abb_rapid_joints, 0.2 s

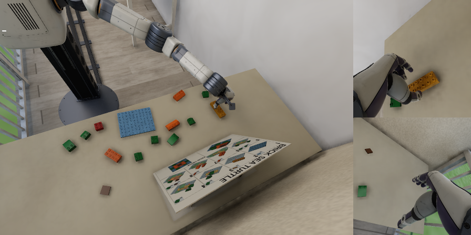R joints 97 35 -82 118 -116 92 -100, 515 -78 244, 0 0 -100, 100 0 0, 96, tips 15 -12 123, 21 106 124, 4 106 125, -13 107 122, -28 104 102. L joints 54 57 -36 41 25 -83 80, 507 764 50, 0 0 -100, 23 -97 0, 35, tips 15 -13 124, 15 -82 126, 6 -44 75, -10 -41 66, -21 -39 59. Torso joints 605. Base. Camera 853 347 738, -42 23 -88, 28 95 11
T_ROB_R: MoveAbsJ [96.8,35.4,-82.1,118.0,-116.3,92.4,-99.7], vmax, fine, tool0;
T_ROB_R: g_MoveTo 96.0;
T_ROB_R: Set_thumb [14.9,-12.0,123.1];
T_ROB_R: Set_index [21.1,105.6,124.2];
T_ROB_R: Set_middle [3.9,106.3,125.3];
T_ROB_R: Set_ring [-12.6,106.7,121.6];
T_ROB_R: Set_little [-28.2,104.4,102.2];
T_ROB_L: MoveAbsJ [53.9,57.5,-35.8,40.9,24.8,-82.5,80.2], vmax, fine, tool0;
T_ROB_L: g_MoveTo 34.8;
T_ROB_L: Set_thumb [15.0,-12.9,124.0];
T_ROB_L: Set_index [15.4,-81.6,125.5];
T_ROB_L: Set_middle [6.0,-43.9,74.7];
T_ROB_L: Set_ring [-9.7,-40.5,65.8];
T_ROB_L: Set_little [-21.4,-38.8,59.3];
Set_torso [605.3];
Set_base [0.0,0.0,0.0];

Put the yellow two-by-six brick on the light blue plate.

T_ROB_L: MoveAbsJ [52.5,56.4,-35.7,40.4,24.6,-81.4,81.5], vmax, fine, tool0;
T_ROB_L: g_MoveTo 27.5;
T_ROB_L: Set_thumb [15.0,-17.9,124.0];
T_ROB_L: Set_index [15.4,-76.6,125.5];
T_ROB_L: Set_middle [6.0,-43.9,74.8];
T_ROB_L: Set_ring [-9.8,-40.6,65.8];
T_ROB_L: Set_little [-21.2,-38.8,59.1];
Set_base [-0.2,0.0,0.0];
